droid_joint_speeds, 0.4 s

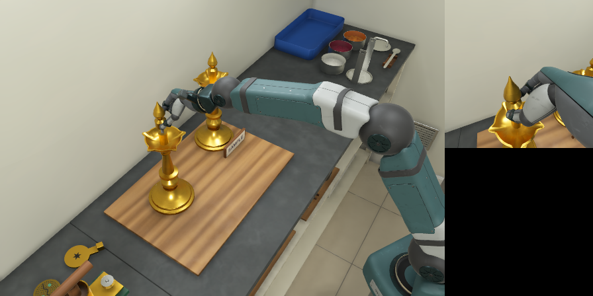R joints 59 28 77 21 57, 467 -607 343, 66 -13 -74, -19 -98 0, 14, tips 14 26 124, 15 65 126, 6 45 62. Torso joints 638. Base. Camera 685 193 1045, -32 -63 -71, -89 45 0

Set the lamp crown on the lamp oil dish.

[0.01, 0.01, 0.03, -0.04, 0.00, 1.00, 0.000, 0.000, 0.000, 0.000, 0.000, 0.000, 0.000, 0.000, 0.000, 0.000, 0.000, 0.000, 0.000]
